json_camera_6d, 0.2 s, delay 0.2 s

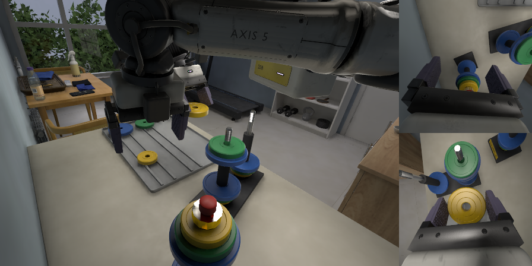R -9 -74 548, 36 93 6, -69 31 -65, 76. L -86 2 345, -14 79 60, 88 -18 44, 94. Base. Camera 479, 6 -88 -48
{"right": {"position": [-0.009, -0.074, 0.548], "rotation": [0.624, -0.196, -0.757, -0.692, 0.313, -0.651], "gripper": 0.076}, "left": {"position": [-0.086, 0.002, 0.345], "rotation": [-0.458, -0.587, 0.667, 0.878, -0.184, 0.442], "gripper": 0.094}, "base": [0.000, 0.000, 0.000]}

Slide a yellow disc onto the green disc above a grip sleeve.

{"right": {"position": [0.063, -0.056, 0.482], "rotation": [0.690, -0.233, -0.685, -0.597, 0.350, -0.722], "gripper": 0.066}, "left": {"position": [-0.086, 0.002, 0.344], "rotation": [-0.458, -0.587, 0.667, 0.878, -0.183, 0.442], "gripper": 0.094}, "base": [0.000, 0.000, 0.000]}
